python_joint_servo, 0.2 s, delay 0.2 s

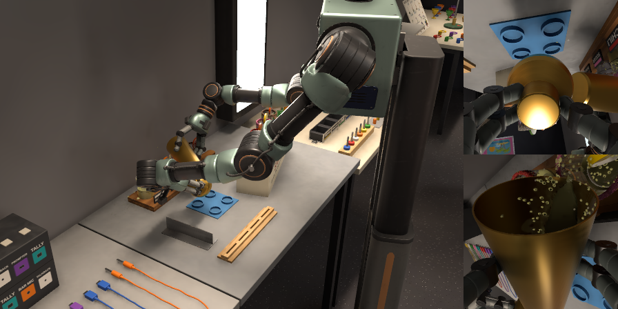R joints 16 16 69 60 -73 113, 568 -214 137, 31 64 -70, -48 -53 -70, 63, tips 0 -41 145, 12 40 146, -12 40 146. L joints 30 -8 45 47 -93 147, 489 -25 141, -28 -78 -56, 88 -44 19, 30, tips 0 23 145, 12 -24 147, -12 -23 147. Torso joints 943. Base. Camera 102 1249 970, 18 -86 -48, -98 -20 0
right.servo_j([0.275, 0.278, 1.212, 1.045, -1.271, 1.973])
right.gripper.move(0.063)
right.move_thumb(0.000, -0.041, 0.145)
right.move_index(0.012, 0.040, 0.146)
right.move_middle(-0.012, 0.040, 0.146)
left.servo_j([0.520, -0.140, 0.792, 0.813, -1.619, 2.571])
left.gripper.move(0.030)
left.move_thumb(0.000, 0.023, 0.145)
left.move_index(0.012, -0.024, 0.147)
left.move_middle(-0.012, -0.023, 0.147)
torso.move(0.943)
base.move(0.000, 0.000, 0.000)

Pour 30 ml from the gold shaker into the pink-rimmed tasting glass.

right.servo_j([0.228, 0.264, 1.288, 0.980, -1.226, 1.968])
right.gripper.move(0.048)
right.move_thumb(0.000, 0.004, 0.128)
right.move_index(0.012, 0.001, 0.135)
right.move_middle(-0.012, 0.003, 0.136)
left.servo_j([0.518, -0.139, 0.796, 0.813, -1.620, 2.572])
left.gripper.move(0.015)
left.move_thumb(0.000, -0.016, 0.123)
left.move_index(0.012, 0.009, 0.132)
left.move_middle(-0.012, 0.011, 0.132)
